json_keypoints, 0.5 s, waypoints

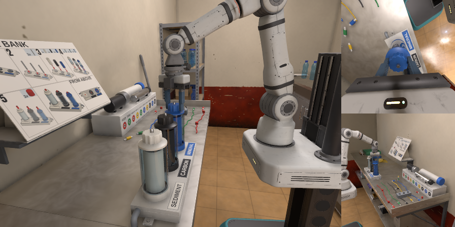R 487 109 212, 1 1 -100, -88 48 0, 49. Base. Camera 431 832 413, 9 -95 -30, -100 -9 -3
{"arm": {"points": [486.1, 108.4, 331.5, 517.0, 92.8, 211.5, 456.5, 126.1, 211.5]}, "base": [0.0, 0.0, 0.000]}

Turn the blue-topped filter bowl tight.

{"arm": {"points": [491.7, 110.5, 330.2, 488.0, 80.9, 210.2, 490.7, 140.4, 210.2]}, "base": [-0.1, 0.0, 0.000]}
